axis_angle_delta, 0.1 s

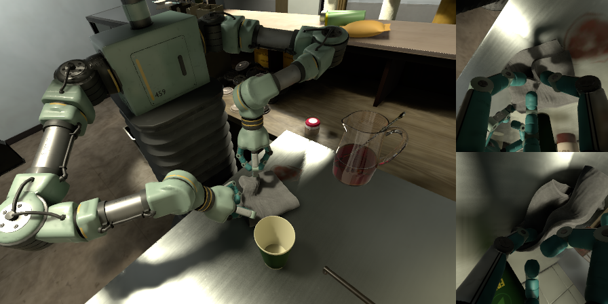R 450 -29 947, 11 59 -80, 14 78 60, 10, tips 0 0 146, 17 10 109, -17 10 108. L 376 78 980, 13 -15 -98, 13 98 -14, 24, tips 0 21 144, 15 -9 143, -18 -11 143. Camera 769 -218 1519, -65 35 -68, 59 79 -15

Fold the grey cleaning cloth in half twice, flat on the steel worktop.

right position: 0.0 0.0 0.0; rotation: -0.85 -0.40 -0.33 0.1; gripper: 1.0; thumb: 0.0 -0.1 0.0; index: 0.0 0.0 0.0; middle: 0.0 0.0 0.0
left position: 0.6 4.9 1.8; rotation: 0.68 0.12 -0.72 6.2; gripper: 1.9; thumb: 0.0 0.7 0.3; index: 0.9 -0.5 0.4; middle: -0.6 -0.3 0.4
